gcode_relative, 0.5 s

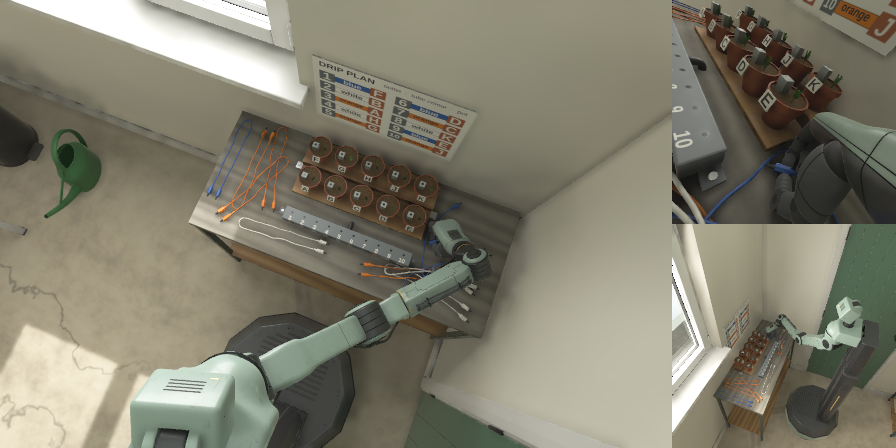R 648 -309 -4, -7 10 -99, 83 56 0, 1, tips 22 41 128, 25 68 130, 8 53 88, -13 49 78. Base. Camera 231 -148 1519, 22 10 -97, 38 -92 0

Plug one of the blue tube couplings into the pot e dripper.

G91 G1 X0.2 Y-0.4 Z33.8 A0.0 B0.0 C0.0 S0.0
M100 (thumb) -0.3 -3.6 1.5
M100 (index) -0.2 3.9 2.3
M100 (middle) 0.1 0.2 -5.7
M100 (ring) 0.0 1.5 -4.5
